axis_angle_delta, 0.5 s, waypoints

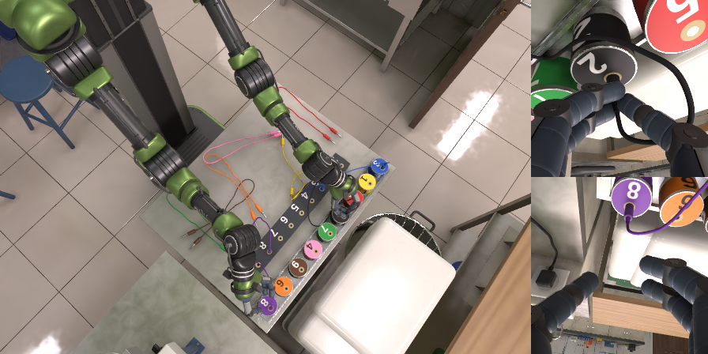R 839 -340 221, 53 -2 -85, -24 96 -17, 36, tips 0 -27 146, 12 26 147, -12 26 146. L 860 69 105, 48 -22 -85, 65 74 17, 0, tips 0 7 145, 12 -4 145, -12 -10 147. Base. Camera 855 -362 1369, -21 26 -94, 76 65 1

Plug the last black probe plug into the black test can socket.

right position: -0.1 0.0 0.1; rotation: -0.39 -0.92 -0.05 0.1; thumb: 0.0 0.0 0.0; index: 0.0 0.0 0.0; middle: 0.0 0.0 0.0
left position: 0.0 -0.2 0.3; rotation: -0.41 -0.77 -0.49 0.2; thumb: 0.0 -0.1 -0.2; index: 0.0 -0.4 0.0; middle: 0.0 0.2 -0.2
base: 0.0 0.0 0.0
